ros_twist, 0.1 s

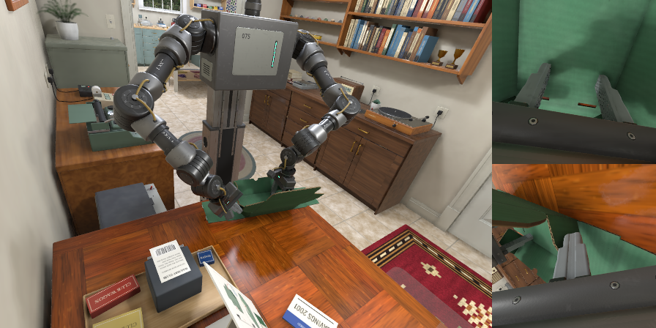R 452 -194 55, -8 65 -75, 9 -75 -66, 0. L 405 19 16, -2 -13 -99, -99 14 0, 59. Base. Camera 1027 -567 668, -72 47 -52, 48 87 13

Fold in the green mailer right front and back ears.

right_twist: {linear: {x: -0.043, y: 0.131, z: -0.015}, angular: {x: -0.45, y: -0.34, z: -0.29}}
right_gripper: {position: 0.000}
left_twist: {linear: {x: 0.000, y: 0.000, z: 0.000}, angular: {x: 0.00, y: 0.00, z: 0.00}}
left_gripper: {position: 0.059}
cmd_vel: {linear: {x: 0.000, y: 0.000}, angular: {z: 0.00}}
